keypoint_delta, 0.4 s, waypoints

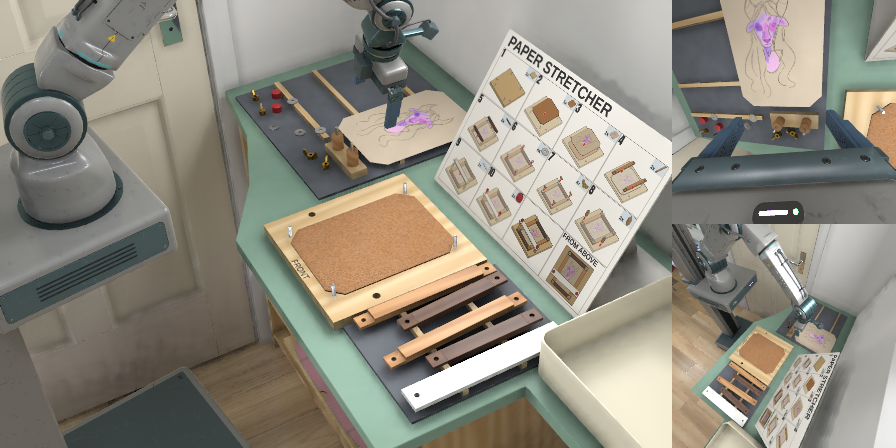R 9 930 1447, -13 96 24, 43 27 -86, 108. Base. Camera 1065, -4 64 76, 100 7 0

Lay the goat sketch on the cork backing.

R582547538500500501500500501 B500500500
